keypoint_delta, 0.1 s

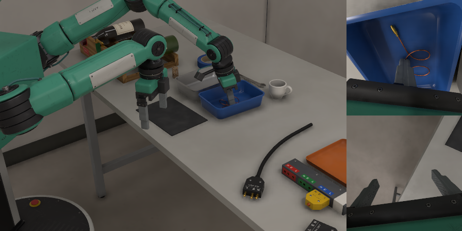R -89 706 1203, 0 100 0, 39 0 92, 110. L 161 864 1527, 21 98 0, -14 3 99, 0. Camera 882, -3 51 86, 100 5 0

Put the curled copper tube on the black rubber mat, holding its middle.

R500500500500500500500500500 L500486500501499499501499499
